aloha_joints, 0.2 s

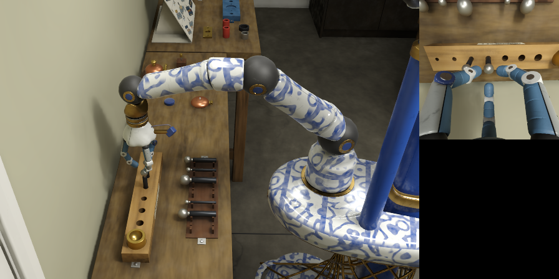R joints -31 42 -26 70 20 73 -69, 590 160 138, -4 2 -100, 28 96 1, 30, tips 0 -23 146, 20 11 146, -20 11 147. Torso joints 535. Base. Camera 149 1090 1060, 19 -75 -63, -97 -26 1
[-0.546, 0.741, -0.462, 1.230, 0.346, 1.276, -1.208, 0.21, 0.000, -0.023, 0.146, 0.020, 0.011, 0.146, -0.020, 0.011, 0.147, 0.535, 0.000, 0.000, 0.000]

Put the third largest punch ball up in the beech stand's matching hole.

[-0.537, 0.727, -0.472, 1.264, 0.349, 1.273, -1.236, 0.23, 0.000, -0.025, 0.146, 0.022, 0.012, 0.146, -0.021, 0.012, 0.147, 0.535, 0.000, 0.000, 0.000]
